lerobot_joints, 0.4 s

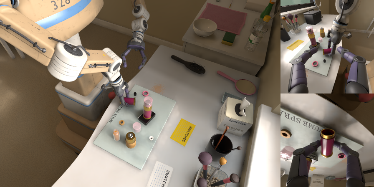R joints 68 1 -120 80 -45 -30 50, 352 -55 34, 24 12 -96, -42 91 1, 31, tips 0 -24 146, 0 24 146. L joints 17 43 -60 104 -16 5 120, 323 56 171, 31 -89 -34, -94 -33 0, 55, tips 0 37 146, 0 -35 147. Torso joints 605. Base. Camera 671 -538 839, -28 54 -79, 88 47 1
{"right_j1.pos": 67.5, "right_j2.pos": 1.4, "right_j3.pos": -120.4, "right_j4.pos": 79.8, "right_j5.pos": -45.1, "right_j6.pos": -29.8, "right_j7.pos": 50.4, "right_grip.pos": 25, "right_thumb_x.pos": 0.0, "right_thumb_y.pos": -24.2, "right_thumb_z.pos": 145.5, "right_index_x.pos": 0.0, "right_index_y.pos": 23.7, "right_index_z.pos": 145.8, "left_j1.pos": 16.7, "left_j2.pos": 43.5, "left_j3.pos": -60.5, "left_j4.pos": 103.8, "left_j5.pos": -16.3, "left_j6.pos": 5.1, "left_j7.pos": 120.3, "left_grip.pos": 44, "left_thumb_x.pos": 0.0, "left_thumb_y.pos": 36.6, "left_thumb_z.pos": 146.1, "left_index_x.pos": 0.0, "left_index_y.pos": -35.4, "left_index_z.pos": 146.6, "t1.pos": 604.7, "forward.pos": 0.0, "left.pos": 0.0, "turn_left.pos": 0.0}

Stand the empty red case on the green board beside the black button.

{"right_j1.pos": 69.7, "right_j2.pos": 1.2, "right_j3.pos": -116.3, "right_j4.pos": 81.7, "right_j5.pos": -52.7, "right_j6.pos": -28.3, "right_j7.pos": 56.8, "right_grip.pos": 12, "right_thumb_x.pos": 0.0, "right_thumb_y.pos": 1.9, "right_thumb_z.pos": 134.5, "right_index_x.pos": 0.0, "right_index_y.pos": -12.0, "right_index_z.pos": 128.6, "left_j1.pos": 16.7, "left_j2.pos": 43.5, "left_j3.pos": -60.5, "left_j4.pos": 103.8, "left_j5.pos": -16.3, "left_j6.pos": 5.1, "left_j7.pos": 120.3, "left_grip.pos": 44, "left_thumb_x.pos": 0.0, "left_thumb_y.pos": 36.9, "left_thumb_z.pos": 146.0, "left_index_x.pos": 0.0, "left_index_y.pos": -35.6, "left_index_z.pos": 146.4, "t1.pos": 604.7, "forward.pos": 0.3, "left.pos": 0.0, "turn_left.pos": 0.0}
